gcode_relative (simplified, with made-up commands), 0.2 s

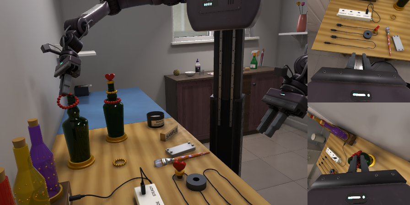R 559 -439 268, 57 27 -78, -11 -91 -40, 11. L 429 201 164, 46 -44 -77, -70 -72 0, 20. Base. Camera 1090 211 429, -84 -46 -27, -47 88 -6

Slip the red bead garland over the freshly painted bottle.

T1 G91 G1 X-3.2 Y-1.7 Z-17.1 A3.8 B-0.5 C-4.0 S9.9
